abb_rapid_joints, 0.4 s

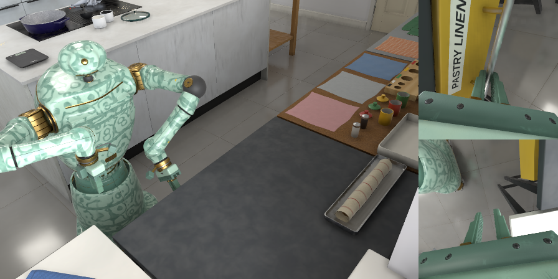R joints 133 52 -105 130 -108 102 -48, 438 -203 867, 0 -1 -100, 100 1 0, 22. L joints 119 12 -133 118 -163 79 16, 534 70 690, 60 0 -80, -80 -1 -60, 12. Torso joints 143. Base. Camera 1395 -562 1734, -58 55 -60, 72 69 -6
T_ROB_R: MoveAbsJ [132.8,52.3,-104.7,129.7,-108.2,102.1,-47.5], vmax, fine, tool0;
T_ROB_R: g_MoveTo 22.3;
T_ROB_L: MoveAbsJ [118.7,11.6,-133.4,117.8,-163.0,78.9,16.2], vmax, fine, tool0;
T_ROB_L: g_MoveTo 11.8;
Set_torso [143.3];
Set_base [0.0,0.0,0.0];

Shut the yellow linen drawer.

T_ROB_R: MoveAbsJ [132.7,52.2,-104.8,129.6,-108.3,102.1,-47.5], vmax, fine, tool0;
T_ROB_L: MoveAbsJ [121.4,7.3,-138.1,116.1,-163.7,77.1,22.9], vmax, fine, tool0;
T_ROB_L: g_MoveTo 0.4;
Set_base [-0.2,-0.1,0.0];
